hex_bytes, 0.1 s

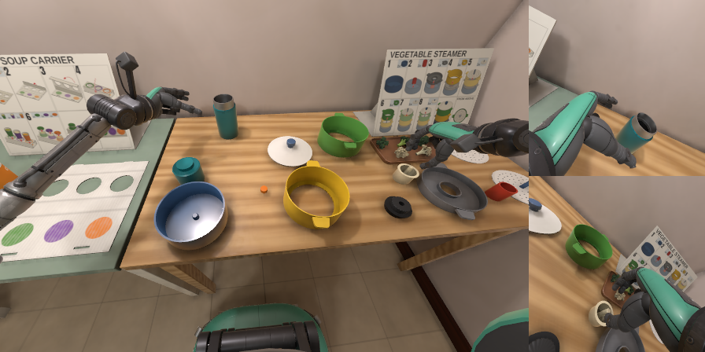R 431 330 355, 8 98 19, -10 -18 98, 46, tips 15 16 124, 24 77 126, 6 79 125, -10 40 66, -21 39 60. L -224 279 525, 73 46 50, 56 0 -83, 96, tips 15 12 123, 24 -105 124, 6 -106 125, -10 -40 66, -21 -39 60. Base. Head -5 39. Camera 449, 1 77 64, 100 -2 0

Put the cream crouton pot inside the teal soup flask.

7A67FC8838A98517FDAFD80081D8008008008008008008008008008008008008007AA7C78C98017FD7F6000800800800800800800800800800800800800800800800800800800800800
